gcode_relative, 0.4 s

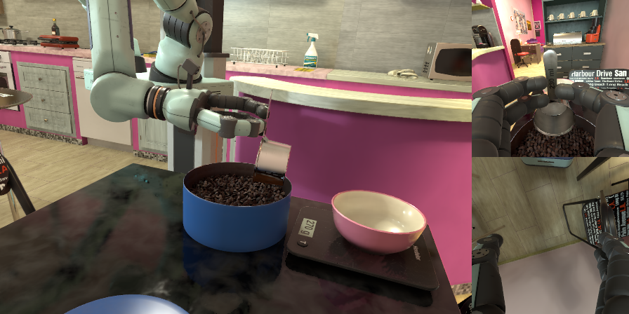R 658 62 977, 0 0 -100, 0 100 0, 152, tips 0 -92 177, 15 90 178, -15 90 178. L 318 739 943, -50 86 -9, 87 50 0, 9, tips 0 18 159, 15 -13 160, -15 -13 160. Camera 760 1061 1074, -71 -62 -33, -67 74 6

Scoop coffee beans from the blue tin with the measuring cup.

T2 G91 G1 X6.8 Y-9.2 Z-35.8 A4.4 B2.3 C0.1 S0.0
